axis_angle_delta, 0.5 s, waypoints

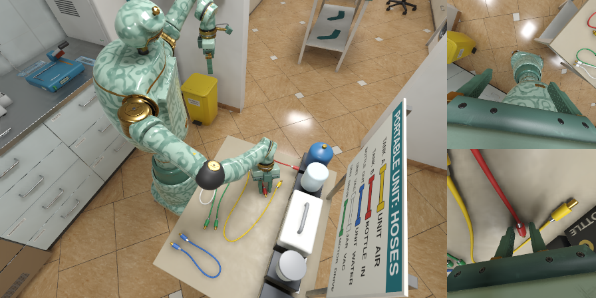R 522 -331 17, 5 -42 -91, 99 12 0, 29. L 291 138 336, 0 0 -100, 0 -100 0, 110. Base. Camera 380 -741 898, -4 58 -81, 100 1 -4

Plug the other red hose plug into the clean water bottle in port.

right position: 0.0 -0.3 -0.5; rotation: 0.50 -0.85 0.16 0.3; gripper: 0.0
left position: 0.0 0.0 0.0
base: 0.0 0.0 0.0
